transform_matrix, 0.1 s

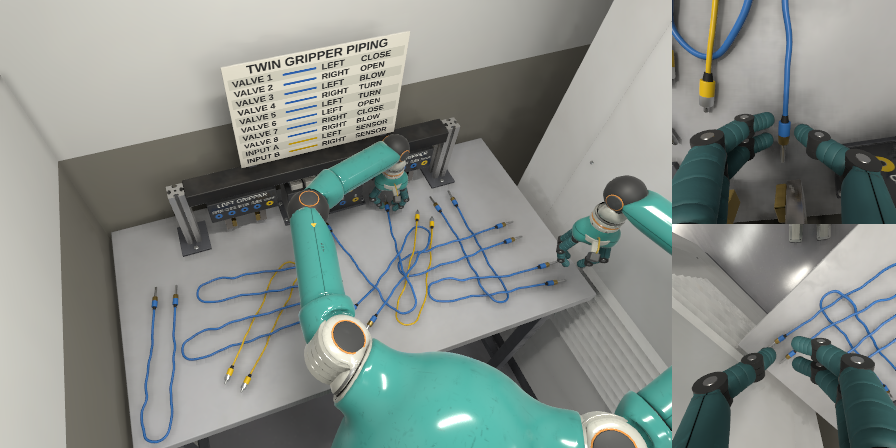R 498 -187 208, -1 -3 -100, 1 100 -3, 15, tips 0 -17 146, 12 15 146, -12 15 146. L 632 278 32, 2 -3 -100, -43 90 -4, 19, tips 0 19 144, 12 -17 146, -12 -18 146. Base. Camera -222 146 1128, 55 19 -82, 35 -94 2
right matrix: -1.000 0.012 -0.005 0.498 0.013 1.000 -0.027 -0.187 0.005 -0.027 -1.000 0.208; gripper: 0.015; thumb: 0.000 -0.017 0.146; index: 0.012 0.015 0.146; middle: -0.012 0.015 0.146
left matrix: -0.901 -0.432 0.024 0.632 -0.433 0.901 -0.033 0.278 -0.008 -0.040 -0.999 0.032; gripper: 0.019; thumb: 0.000 0.019 0.144; index: 0.012 -0.017 0.146; middle: -0.012 -0.018 0.146
base: 0.000 0.000 0.000

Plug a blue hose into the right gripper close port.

left matrix: -0.900 -0.436 0.018 0.631 -0.436 0.899 -0.033 0.278 -0.002 -0.038 -0.999 0.019; gripper: 0.008; thumb: 0.000 0.015 0.143; index: 0.012 -0.012 0.144; middle: -0.012 -0.014 0.145
